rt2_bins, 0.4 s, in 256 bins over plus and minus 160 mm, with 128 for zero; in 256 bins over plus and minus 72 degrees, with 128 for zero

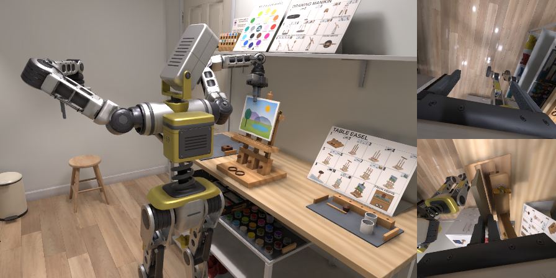R 121 -492 386, -26 21 -94, 1 -98 -22, 8. L 382 314 329, 0 0 -100, 0 -100 0, 110. Base. Camera -984 487 612, 81 -51 -29, -53 -85 3

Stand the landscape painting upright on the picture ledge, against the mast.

0 128 126 126 128 128 128 255 128 128 128 128 128 128 0 128 128 128
